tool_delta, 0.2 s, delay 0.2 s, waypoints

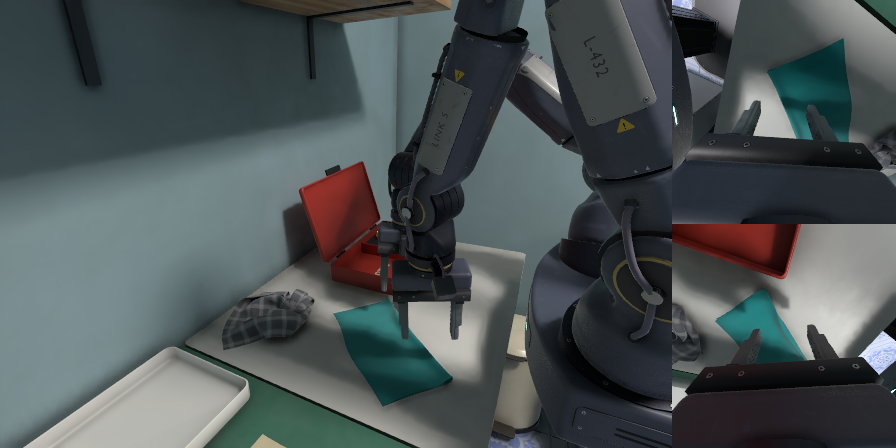R 118 378 632, -6 100 -7, 99 5 -13, 66. L 135 378 492, 6 99 8, -99 5 13, 66. Base. Camera 451, -1 36 93, 100 4 0

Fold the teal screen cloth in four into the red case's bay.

R470499504510491551500 L490545500509491551500 B500500500
